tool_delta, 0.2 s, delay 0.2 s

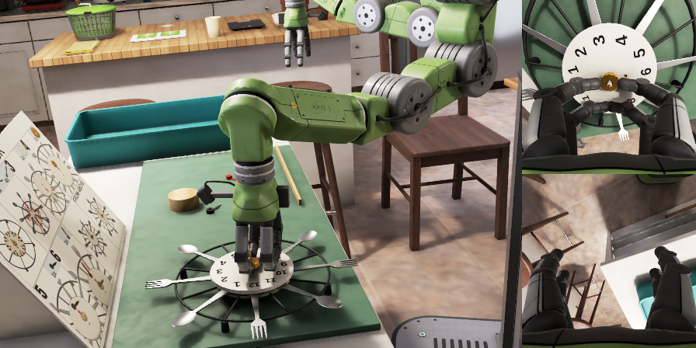R 84 378 1884, 0 100 0, -23 0 -97, 126, tips 18 -74 147, 18 74 147, -18 74 147, -18 -74 147. L -38 493 853, -1 100 0, 18 1 98, 19, tips 19 18 131, 18 -17 131, -18 -6 129, -18 5 130. Base. Camera 1362, -3 37 93, 100 8 0

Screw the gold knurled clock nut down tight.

R500500500i500500500m500500500r500500500 L509485502500499612485t500491496i500514492m500511493r500488493 B500500500
